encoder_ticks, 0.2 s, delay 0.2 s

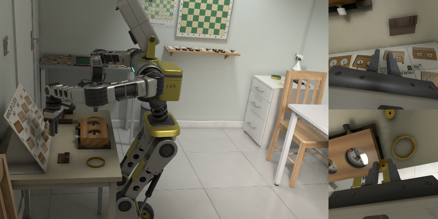R joints 76 47 -90 136 -105 90 -90, 283 -138 108, 1 0 -100, 0 -100 0, 23. L joints 89 33 -101 89 -91 78 36, 484 146 102, 0 0 -100, 34 94 0, 19. Torso joints 405. Base. Camera 379 1680 854, -24 -90 -37, -97 21 11
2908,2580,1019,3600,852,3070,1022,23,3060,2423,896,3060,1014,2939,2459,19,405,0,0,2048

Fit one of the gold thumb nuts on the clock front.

2895,2487,1013,3648,843,3103,1160,0,3060,2423,896,3060,1014,2939,2459,19,405,0,0,2048
